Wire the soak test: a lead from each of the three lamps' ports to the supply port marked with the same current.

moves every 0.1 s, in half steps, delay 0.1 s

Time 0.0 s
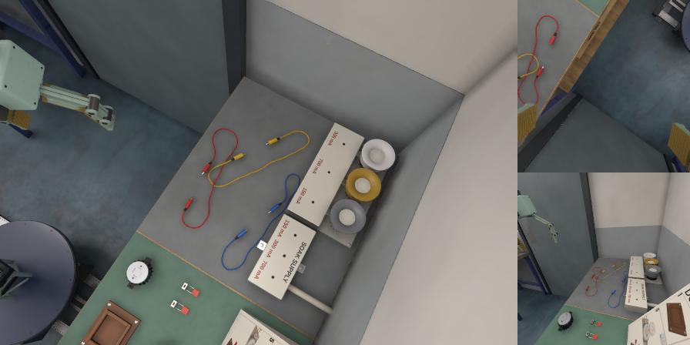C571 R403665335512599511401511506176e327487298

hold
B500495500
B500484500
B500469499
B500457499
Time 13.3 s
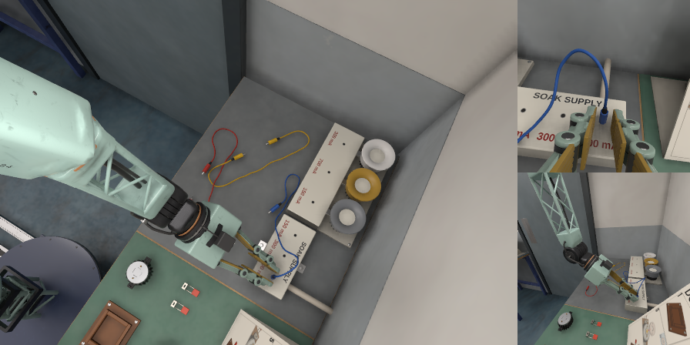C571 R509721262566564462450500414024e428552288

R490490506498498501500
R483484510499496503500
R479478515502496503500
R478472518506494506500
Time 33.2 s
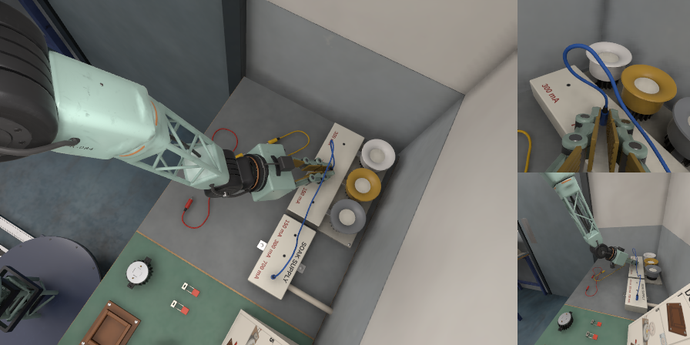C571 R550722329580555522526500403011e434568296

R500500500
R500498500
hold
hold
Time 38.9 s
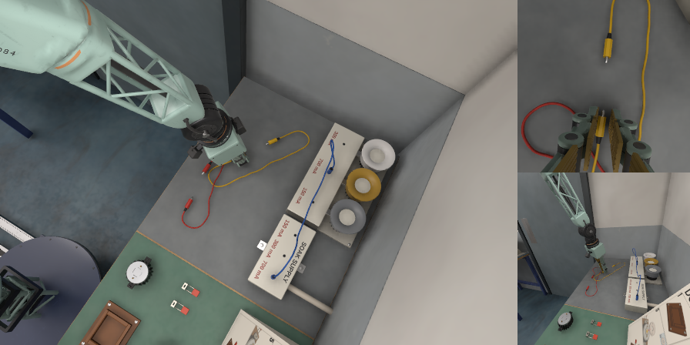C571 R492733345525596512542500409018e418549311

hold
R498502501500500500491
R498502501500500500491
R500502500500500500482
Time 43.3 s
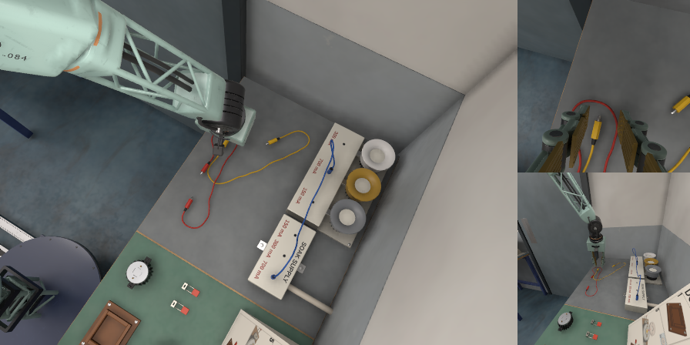C571 R487725359497596529590515460044e422553306

R545480501492522529500
R548486501486520527500
R547488504481520523500
R549490503479520520500
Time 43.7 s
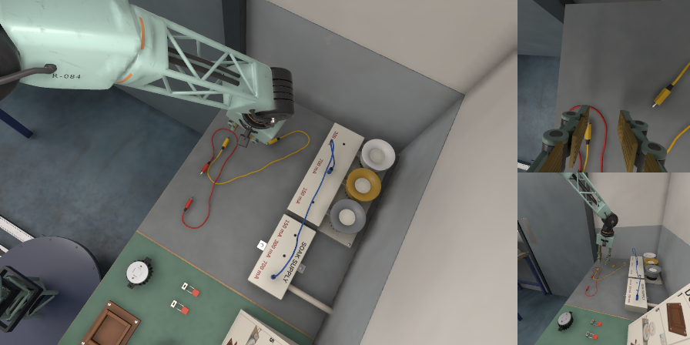C571 R497720360480596522578529444044e429567308

R547492504476520515500
R549494503472520512500
R548494506471522506500
R546498507471522502500
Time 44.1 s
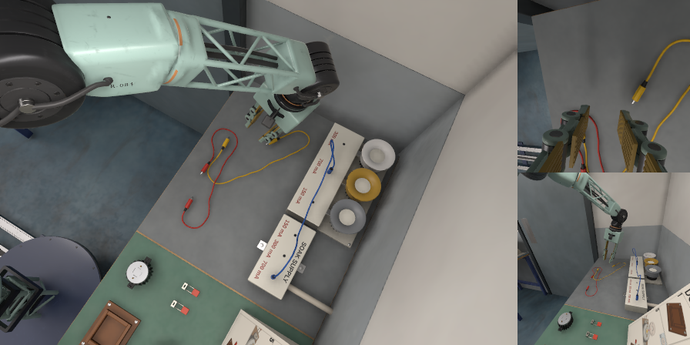C571 R508718360471596507565525428044e435587314

R543498505471522499500
R543504505475522497500
R534506503478518495500
R528508504482514494500
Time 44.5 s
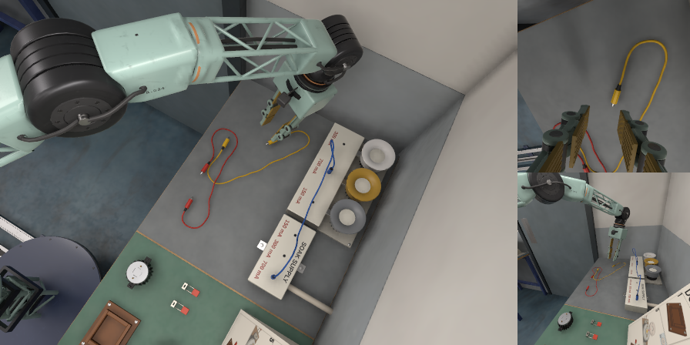C571 R517717360472596493551509414044e437607320

R518510506488510496500
R508510502493506497500
R503504501496502498500
hold
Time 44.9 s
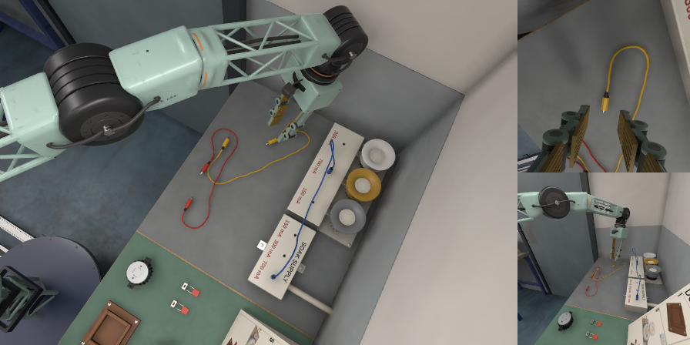C571 R520718361474596487545500411044e438616322

hold
hold
R497510499500500500480
R495520496
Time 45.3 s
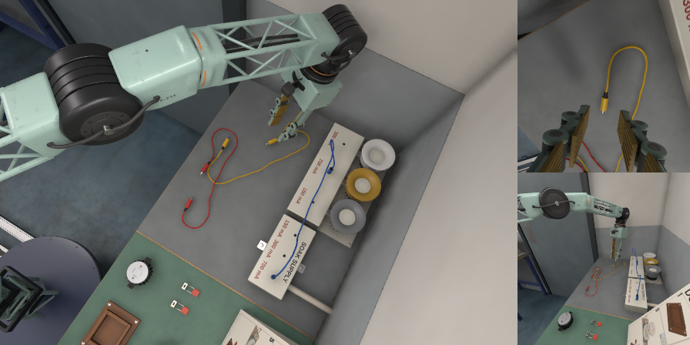C571 R521719361474596487545500411044e438616322

R492538495
R492548495
R496552498
R497546499
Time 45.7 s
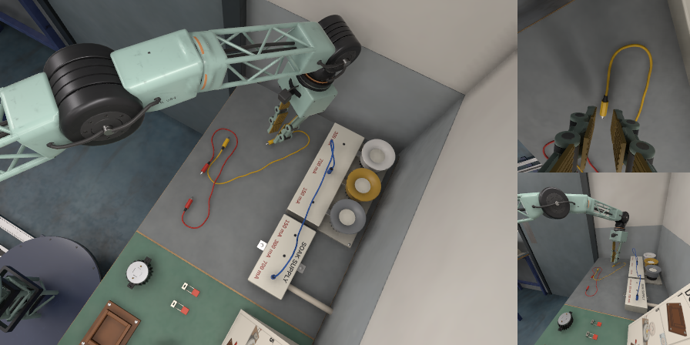C571 R519727360474595486545500411024e438619322

R500532500
R500518500
hold
hold
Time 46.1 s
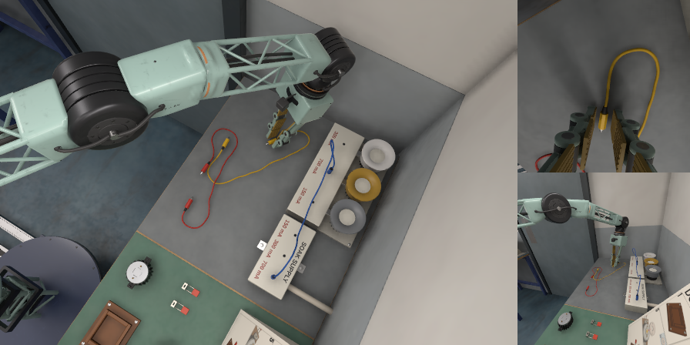C571 R519733360474596487545500411024e438621322

R500504500500500500490
R500504500500500500490
R500502500500500500490
R500502500500500500490
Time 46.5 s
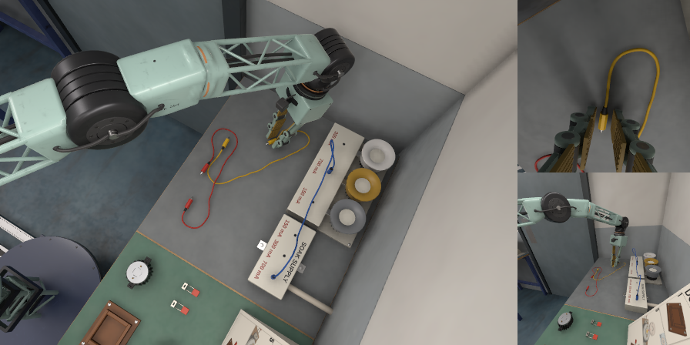C571 R519733360474596487545500411016e438621322

R500502500500500500493
R500502500500500500494
R500502500500500500494
R500502500500500500494
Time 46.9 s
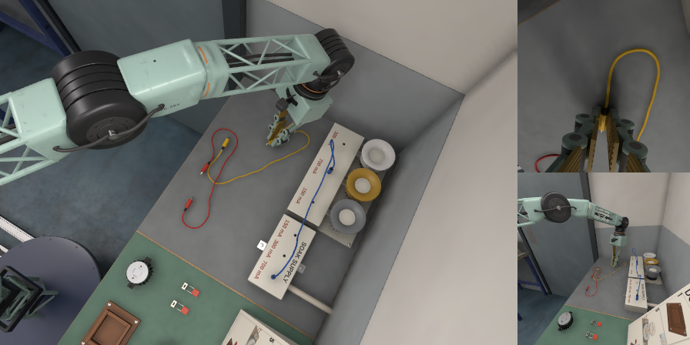C571 R519733360474596487545500411011e438621322

R500500500
R500494500
R500486500
R502470499504502495500
R503456498507502489500
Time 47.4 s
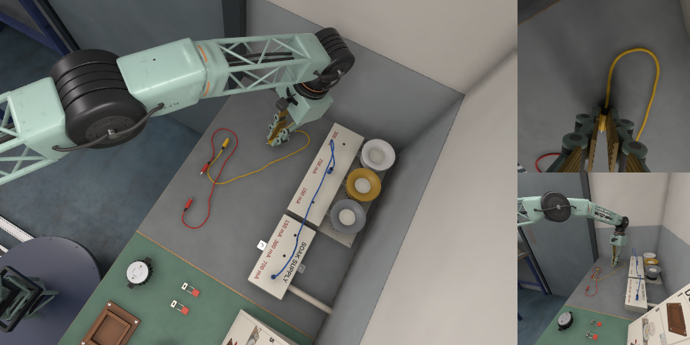C571 R519732360474596487545500411011e438619322

R503450498511502484500
R504454500512502481500
R505454497513502478500
R510448497513502476500
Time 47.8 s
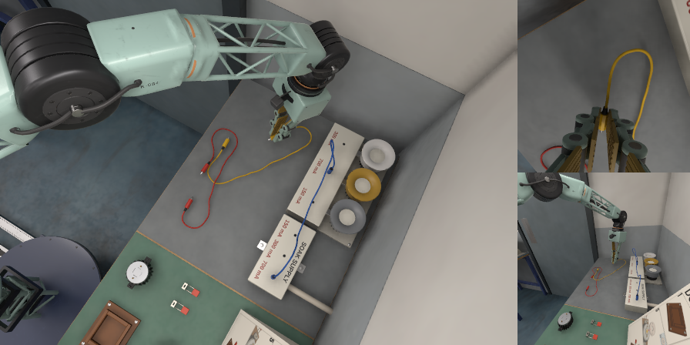C571 R520722359486599495544502410011e433587318

R513442494516504472500
R522442494516506469500
R529446494516506469500
R536456494515504467500
